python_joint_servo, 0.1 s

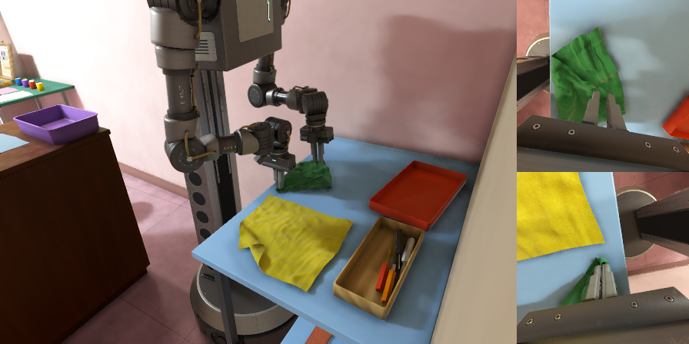R joints -8 9 -52 105 -22 -93 -8, 201 -34 25, 0 0 -100, -99 14 0, 2. L joints -15 1 -19 115 -35 -95 -46, 291 117 70, 10 -4 -99, 98 -15 10, 13. Torso joints 920. Base. Camera 618 -904 623, -43 76 -49, 88 46 -7
right.servo_j([-0.140, 0.152, -0.905, 1.827, -0.376, -1.623, -0.136])
right.gripper.move(0.002)
left.servo_j([-0.257, 0.024, -0.326, 2.006, -0.603, -1.663, -0.804])
left.gripper.move(0.013)
torso.move(0.920)
base.move(0.000, 0.000, 0.000)

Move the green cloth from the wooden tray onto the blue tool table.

right.servo_j([-0.141, 0.151, -0.903, 1.827, -0.376, -1.624, -0.138])
right.gripper.move(0.003)
left.servo_j([-0.253, 0.036, -0.349, 1.999, -0.604, -1.656, -0.777])
left.gripper.move(0.053)
